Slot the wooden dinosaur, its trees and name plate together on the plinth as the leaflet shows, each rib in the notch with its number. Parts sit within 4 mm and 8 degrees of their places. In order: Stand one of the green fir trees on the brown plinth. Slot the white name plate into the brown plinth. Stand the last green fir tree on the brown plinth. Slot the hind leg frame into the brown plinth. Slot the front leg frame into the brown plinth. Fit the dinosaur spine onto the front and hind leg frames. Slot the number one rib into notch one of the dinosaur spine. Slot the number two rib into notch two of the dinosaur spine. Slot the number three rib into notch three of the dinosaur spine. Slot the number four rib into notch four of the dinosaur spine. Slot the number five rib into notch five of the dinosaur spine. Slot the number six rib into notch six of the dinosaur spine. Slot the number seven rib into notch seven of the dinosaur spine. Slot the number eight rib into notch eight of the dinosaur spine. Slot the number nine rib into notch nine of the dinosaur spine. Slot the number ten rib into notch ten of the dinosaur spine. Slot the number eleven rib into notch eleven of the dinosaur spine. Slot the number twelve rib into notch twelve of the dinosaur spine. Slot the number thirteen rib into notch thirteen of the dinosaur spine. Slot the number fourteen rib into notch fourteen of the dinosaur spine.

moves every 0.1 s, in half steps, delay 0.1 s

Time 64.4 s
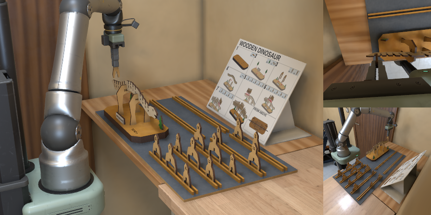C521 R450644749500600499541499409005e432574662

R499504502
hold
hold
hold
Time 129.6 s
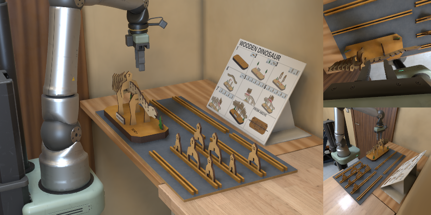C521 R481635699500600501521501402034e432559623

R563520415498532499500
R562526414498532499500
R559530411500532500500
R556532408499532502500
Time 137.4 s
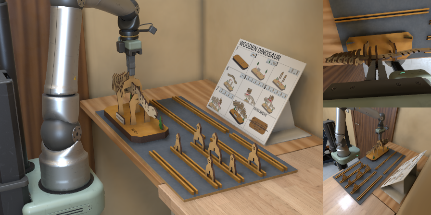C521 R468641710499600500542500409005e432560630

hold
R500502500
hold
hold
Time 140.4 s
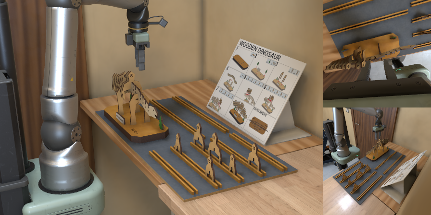C521 R479632697500600501524501403034e431558623

R565522419498530499500
R565526419498532499500
R564528420500532500500
R564532420500532500500
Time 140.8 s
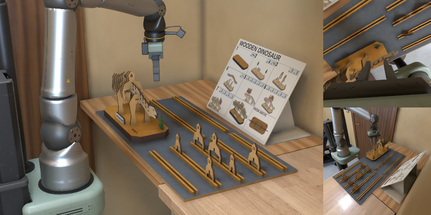C521 R495638677500600501498501400034e431558617

R565536419500532500500
R565536419498530499500
R565536419498530499500
R564536420500532500500
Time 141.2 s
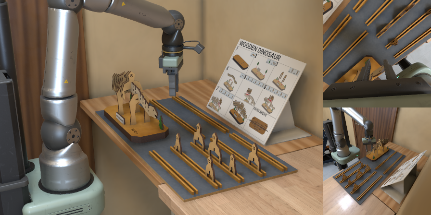C521 R507645661500600500477500403034e433558617

R564538420500532500500e530506523
R564538420498530499500e535510527
R564534420498530499500
R566532417500532500500
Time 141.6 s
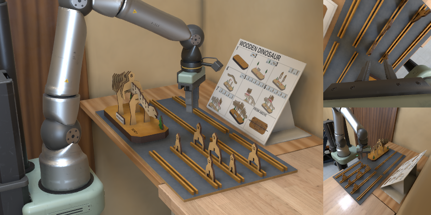C521 R523654641500600500452500412034e443560622

R559530427500530500500
R551528439498524499500
R538520454498518499500
R524516471500512500500
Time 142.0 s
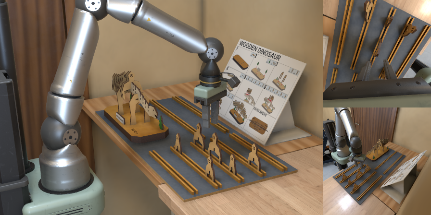C521 R535660627500600500436500423034e453563625

R512510486
hold
hold
hold
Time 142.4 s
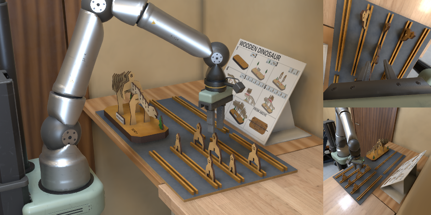C521 R536662625500600500434500425034e455564626

hold
R500514500500516500500
R497528500500532500500
R499532502500536500500
R499526502500536500500
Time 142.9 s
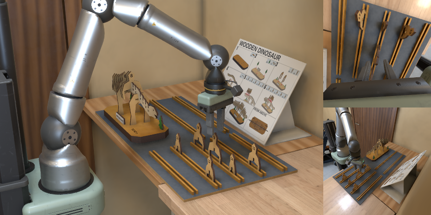C521 R536665626500600500424500435034e456565628

R500518500500538500500
R500510500500534500500
R500504500500520500500
hold
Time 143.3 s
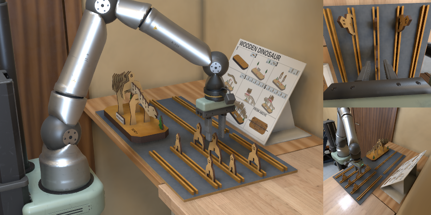C521 R536669626500600500411500455034e457566629

hold
R500500500500500500484
hold
hold
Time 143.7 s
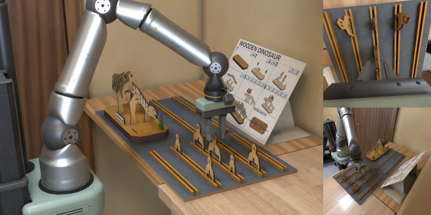C521 R536669626500600500409500458020e457566630

hold
R500500500500500500482
hold
hold
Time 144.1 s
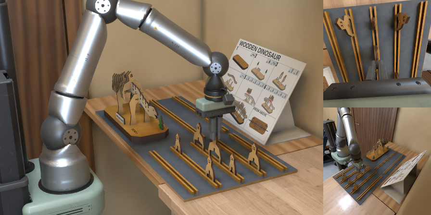C521 R536669626500600500409500458005e457566630

hold
R498498499
R498484499
R498470499
R492458504500496500500
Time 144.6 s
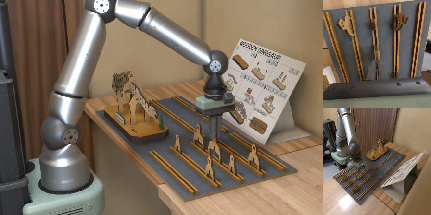C521 R536667626500600500409500458005e456566629

R483454511500490500500
R465450523500482500500
R451448534500476500500
R438446542500470500500
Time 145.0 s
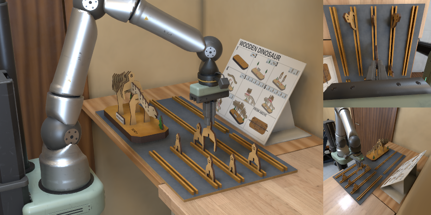C521 R530656629500600500414500449005e449562625

R432448550499464502500
R431448554499462502500
R434448557502462501500
R437448557502464501500
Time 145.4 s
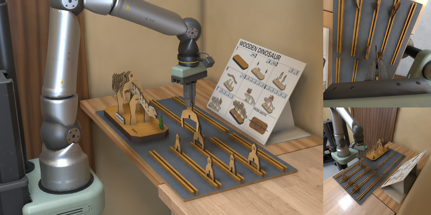C521 R514643642500600500433500425005e433558613

R438448558499464502500
R439450561499462502500
R440454562502462501500
R445458563502464501500
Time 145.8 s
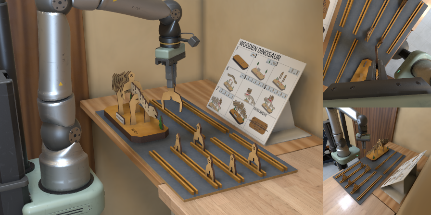C521 R500632655500600500457500410005e426557606

R446462564500464500500
R448468569500462500500
R451474568502462501500
R452482570500462503500
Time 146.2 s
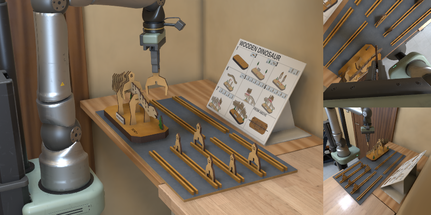C521 R490625668500600500481500402005e425557606

R453488572500462500500
R456498575500464500500
R458508575500464500500
R461520577500462500500
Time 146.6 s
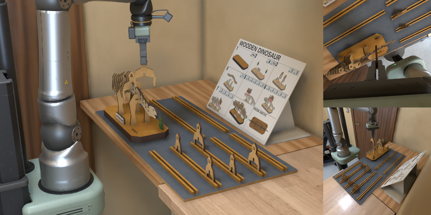C521 R480624684500600499509499400005e426557611

R463528576502464501500
R467538571502468501500
R474542562501472498500
R481538544501480498500
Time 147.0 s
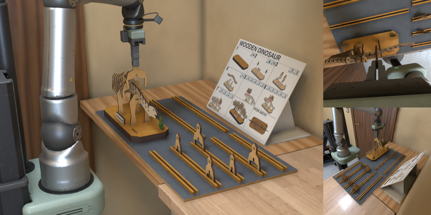C521 R472631700500600499535500406005e429558621

R489530525502488501500
R497516510
R500506503500498500500
R500500500
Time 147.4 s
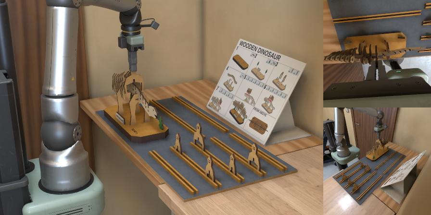C521 R471636705500600500542500409005e430559626

hold
R500500500
R500508500
R500516500
R498520499
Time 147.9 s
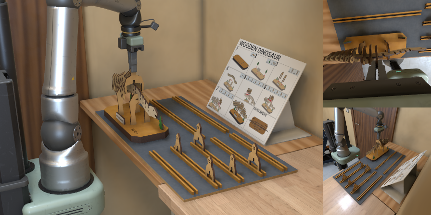C521 R470638705500600500542500409005e430559627

R500522497
R500520500
R502516501
R500514500
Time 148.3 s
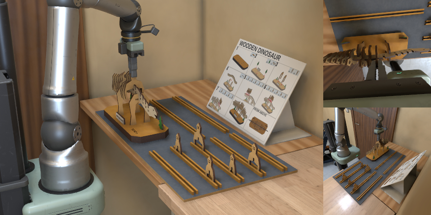C521 R470642705500600500542500409005e431559627

R500512500
R500508500
hold
hold
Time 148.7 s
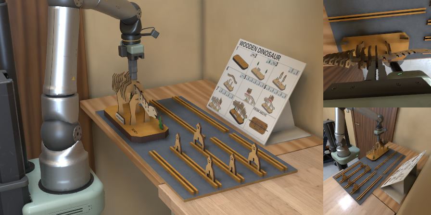C521 R470644705500600500542500409005e431559628

R500500500500500500510
R500500500500500500508
hold
hold
R500486500
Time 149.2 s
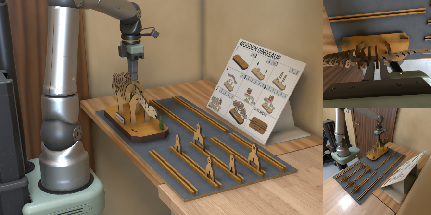C521 R470644705500600500542500409013e431559628

R500462500
R504448495500502500500
R511450491500506500500
R522464477500514500521
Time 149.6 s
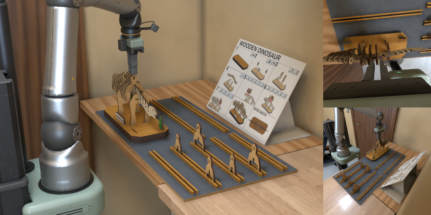C521 R471635704500600500541500409013e430559625

R535480464500522500500
R548494452500528500500
R557508444500534500500
R561518436500538500500
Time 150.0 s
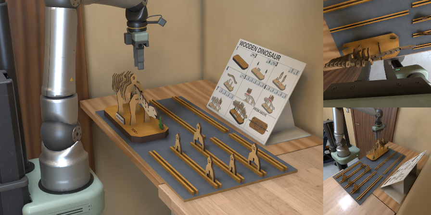C521 R480632696500600500524500403034e430558621

R562526435500538500500
R563532438500536500500
R563538438498536499500
R561542436498538499500
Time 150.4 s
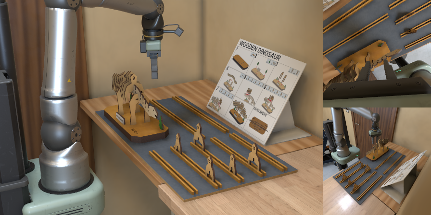C521 R492637683500600501499501400034e431558619

R561544436500538500500
R563546438500538500500
R563548438500538500500e522506524
R563548438498538499500
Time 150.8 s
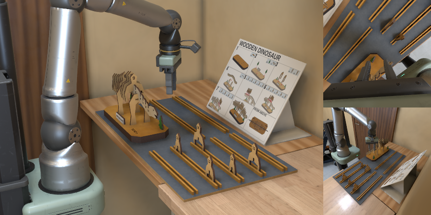C521 R505647669500600500471500404034e435559620

R563544438498536499500
R560540438500534500500
R552538447501532498500
R540532458500526497500
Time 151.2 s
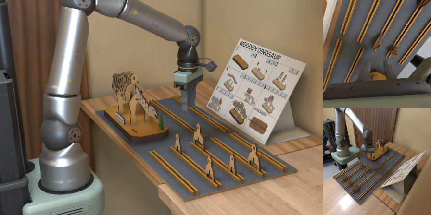C521 R520658654499600500443500418034e444561627

R526526472498516499500
R514516486500508500500
R505506497
hold
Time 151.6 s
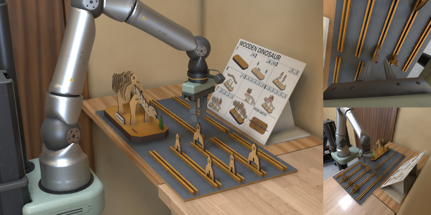C521 R525662649500600500434500425034e447563629

hold
hold
hold
R500516500500516500500
R499530502500532500500
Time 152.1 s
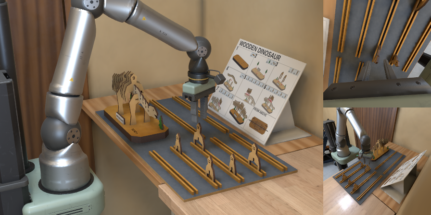C521 R525662649500600500434500425034e447563629

R499532502500536500500
R498526499500536500500
R500518497500536500500
R500512500500534500500
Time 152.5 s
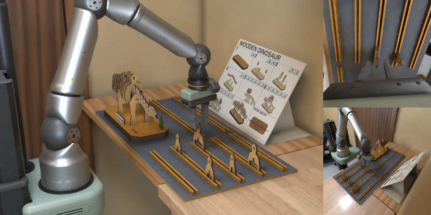C521 R525669649500600500415500447034e449564633

R499504502500522500500
hold
hold
R500500500500498500484
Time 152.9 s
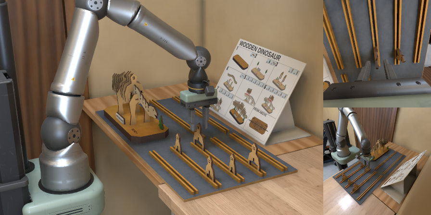C521 R525670649500600500409500458034e449564634

hold
hold
hold
R501500498500500500482
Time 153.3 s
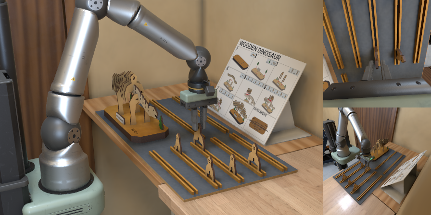C521 R525670649500600500409500458018e449564634

hold
R500500500
hold
R500496500
R500478500
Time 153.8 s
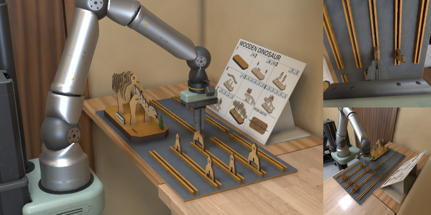C521 R525670649500600500409500458005e449564634

R499458502
R494448513500492500500
R490446528500484500500
R481444544500474500500
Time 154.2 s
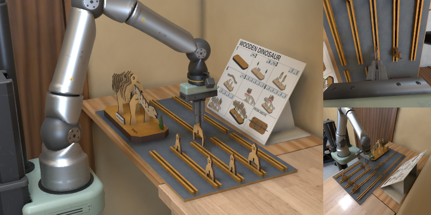C521 R525663650500600500410500456005e446563631

R476442553500466500500
R473442558500462500500
R471444557500462500500
R468444554500464500500
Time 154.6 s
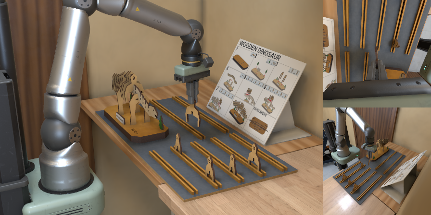C521 R519648663500600500426500433005e440560627

R466444553500464500500
R463448550500462500500
R463450547500462500500
R462452546502464501500
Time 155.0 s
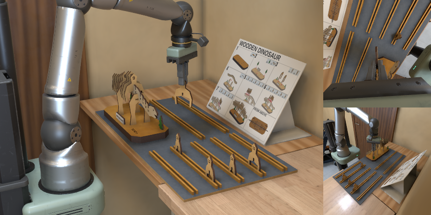C521 R512638673501600500445500417005e437560625

R460454545500464503500
R457458542500462500500
R455464541500462500500
R452470538500462500500
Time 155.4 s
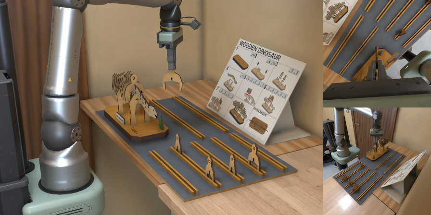C521 R503627682500600500470500405005e435559624

R454476537500464500500
R451482534500464500500
R449492533500462500500
R446502530499462502500
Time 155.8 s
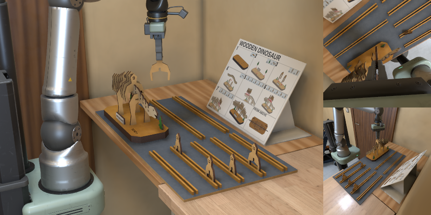C521 R493622690501600500498500400005e432559623

R444512529499464502500
R443524528502464501500
R443536525502464501500
R453544518500470500500
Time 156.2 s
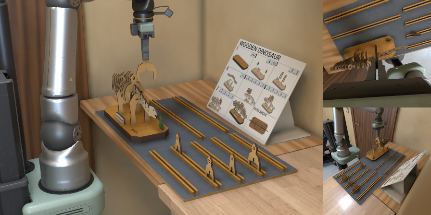C521 R481624697500600500527500404005e430558622

R466550513500480500500
R482546506500490500500
R494536501
R500522500
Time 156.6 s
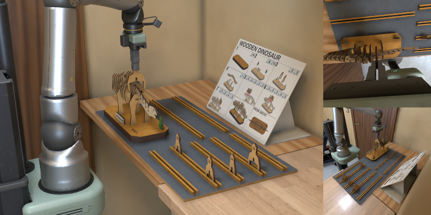C521 R473634700500600500542500409005e429558623

hold
hold
hold
R500508500
R500516500
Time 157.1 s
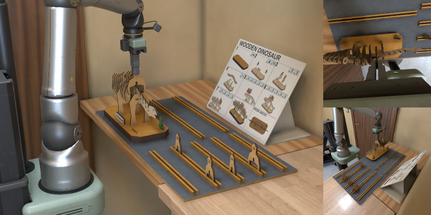C521 R473637700500600500542500409005e429558623

R500520500
R500520500
R500520500
R500518500
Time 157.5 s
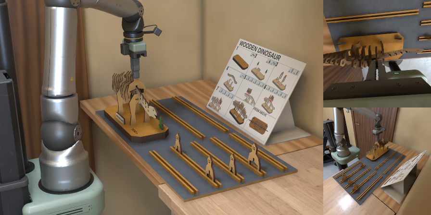C521 R473641700500600500542500409005e430559624

R500514500
R500512500
hold
hold
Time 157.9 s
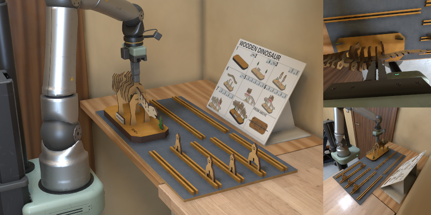C521 R473645700500600500542500409005e430559625

hold
R500500500500500500510
R500500500500500500508
hold
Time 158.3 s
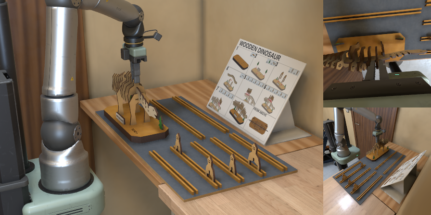C521 R473645700500600500542500409015e430559625

hold
R500486500
R500462500
R505448497500502500500
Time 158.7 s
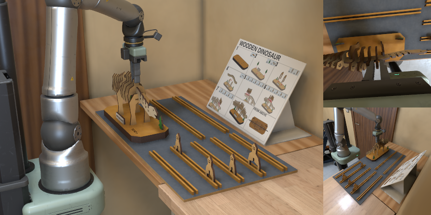C521 R473644700500600500542500409013e430559625

R516450490500504500500
R534460481500510500500
R554472470500516500500
R573484457500520500521
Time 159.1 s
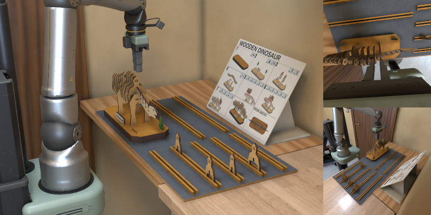C521 R477633698500600500539500408013e430558622

R583494447500524500500
R588504441500528500500
R588514438500528500500
R585520436500528500500
